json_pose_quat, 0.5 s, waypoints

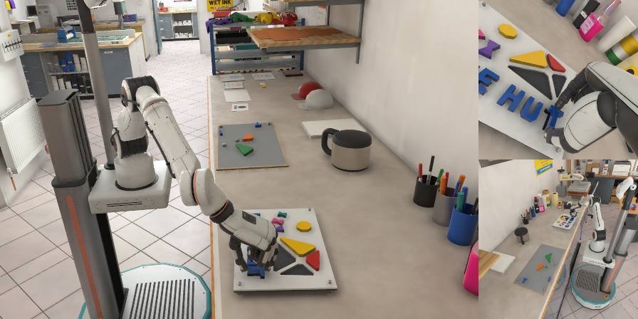R 469 -585 59, 0 0 -100, 99 -10 0, 24, tips 21 35 177, 21 97 178, 9 64 89, -14 61 80, -31 59 72. Base. Camera 379 -1397 764, 6 90 -43, 100 -9 -4
{"arm": {"position": [0.469, -0.585, 0.059], "rotation": [0.002, 0.742, 0.670, 0.000], "gripper": 0.024, "thumb": [0.021, 0.035, 0.177], "index": [0.021, 0.097, 0.178], "middle": [0.009, 0.064, 0.089], "ring": [-0.014, 0.061, 0.080], "little": [-0.031, 0.059, 0.072]}, "base": [0.000, 0.000, 0.000]}

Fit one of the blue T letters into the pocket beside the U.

{"arm": {"position": [0.469, -0.583, 0.059], "rotation": [0.003, 0.745, 0.667, 0.004], "gripper": 0.009, "thumb": [0.022, 0.046, 0.175], "index": [0.023, 0.086, 0.176], "middle": [0.009, 0.063, 0.089], "ring": [-0.015, 0.061, 0.080], "little": [-0.030, 0.059, 0.073]}}
